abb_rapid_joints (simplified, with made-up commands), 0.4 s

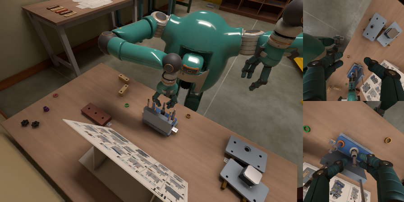R joints 92 47 -67 113 -88 94 155, 392 -68 136, 0 -1 -100, -35 94 -1, 25, tips 0 -21 145, 12 21 147, -12 21 146. L joints 111 83 -59 121 -55 105 83, 320 224 333, -1 0 -100, 98 21 -1, 50, tips 0 34 146, 12 -33 147, -12 -33 146. Torso joints 473. Base. Camera 851 4 682, -63 -19 -75, -34 94 6
T_ROB_R: MoveAbsJ [92.3,47.0,-66.9,112.7,-87.7,93.8,154.7], v10, fine, tool0;
T_ROB_R: g_MoveTo 24.9;
T_ROB_R: Set_thumb [0.0,-21.3,145.3];
T_ROB_R: Set_index [11.5,20.6,146.7];
T_ROB_R: Set_middle [-11.5,20.7,146.4];
T_ROB_L: MoveAbsJ [111.1,82.6,-58.9,121.3,-55.0,105.2,83.4], v10, fine, tool0;
T_ROB_L: g_MoveTo 50.1;
T_ROB_L: Set_thumb [0.0,34.0,145.5];
T_ROB_L: Set_index [11.5,-33.4,146.9];
T_ROB_L: Set_middle [-11.5,-33.0,146.3];
Set_torso [472.6];
Set_base [0.0,0.0,0.0];

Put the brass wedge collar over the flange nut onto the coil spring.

T_ROB_R: MoveAbsJ [97.5,41.9,-64.9,112.3,-83.7,96.4,155.9], v150, fine, tool0;
T_ROB_R: g_MoveTo 39.6;
T_ROB_R: Set_thumb [0.0,-29.0,145.3];
T_ROB_R: Set_index [11.5,28.2,146.7];
T_ROB_R: Set_middle [-11.5,27.4,146.4];
T_ROB_L: MoveAbsJ [111.0,82.6,-58.9,121.2,-55.1,105.2,83.3], v10, fine, tool0;
T_ROB_L: g_MoveTo 49.6;
T_ROB_L: Set_thumb [0.0,33.3,145.2];
T_ROB_L: Set_index [11.5,-33.3,147.0];
T_ROB_L: Set_middle [-11.5,-32.3,146.5];
Set_base [0.2,-0.1,0.0];
